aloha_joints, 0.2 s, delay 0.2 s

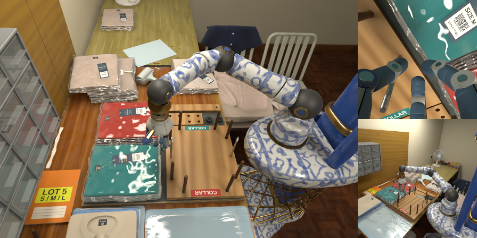R joints 40 78 94 86 102 -95 -70, 581 29 139, 0 1 -100, 45 -89 -1, 17, tips 0 -22 151, 13 6 149, -11 7 149. Torso joints 500. Base. Camera 609 549 856, -12 -66 -74, -99 11 5
[0.695, 1.361, 1.648, 1.495, 1.782, -1.659, -1.219, 0.12, 0.000, -0.022, 0.151, 0.013, 0.006, 0.149, -0.011, 0.007, 0.149, 0.500, 0.000, 0.000, 0.000]

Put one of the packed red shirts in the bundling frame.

[0.609, 1.347, 1.655, 1.340, 1.758, -1.590, -0.891, 1.00, 0.000, -0.082, 0.147, 0.071, 0.041, 0.147, -0.071, 0.041, 0.147, 0.500, 0.000, 0.000, 0.000]
